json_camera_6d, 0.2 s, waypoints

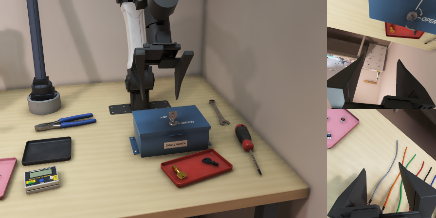R -610 56 755, 27 92 -27, -53 -9 -84, 75. L -8 -32 801, 9 96 -27, 98 -4 20, 75. Camera 1283, 0 -90 -43
{"right": {"position": [-0.610, 0.056, 0.755], "rotation": [0.802, -0.373, -0.466, -0.532, -0.093, -0.841], "gripper": 0.075}, "left": {"position": [-0.008, -0.032, 0.801], "rotation": [-0.180, 0.280, 0.943, 0.980, -0.036, 0.198], "gripper": 0.075}}

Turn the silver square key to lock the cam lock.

{"right": {"position": [-0.610, 0.056, 0.755], "rotation": [0.802, -0.373, -0.466, -0.532, -0.093, -0.841], "gripper": 0.075}, "left": {"position": [-0.004, -0.032, 0.807], "rotation": [0.012, 0.179, 0.984, 0.997, -0.076, 0.001], "gripper": 0.072}}
